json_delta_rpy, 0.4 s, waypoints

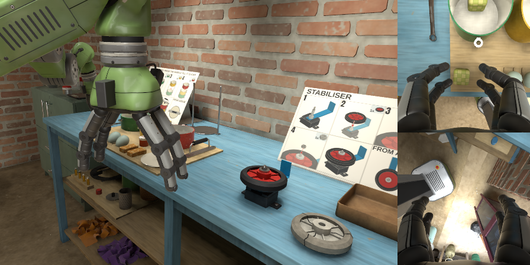R 367 -122 219, 2 4 -100, 93 -38 1, 126, tips 18 -74 147, 18 74 147, -18 74 147, -18 -74 147. L 68 701 102, 19 19 -96, 70 -72 0, 55, tips 18 36 146, 18 -35 147, -18 -31 148, -18 35 147. Base. Camera 449 -507 396, 4 95 -29, 100 -3 4

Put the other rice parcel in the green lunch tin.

{"right": {"position": {"x": 0.1, "y": 0.0, "z": 0.0}}, "left": {"position": {"x": -3.6, "y": -2.4, "z": -1.1}, "rotation": {"roll": -0.4, "pitch": 0.5, "yaw": 0.0}, "thumb": {"thumb_x": 0.0, "thumb_y": -0.5, "thumb_z": 0.0}, "index": {"index_x": 0.0, "index_y": -0.3, "index_z": 0.0}, "middle": {"middle_x": 0.0, "middle_y": 0.1, "middle_z": 0.1}, "ring": {"ring_x": 0.0, "ring_y": 0.3, "ring_z": 0.0}}}
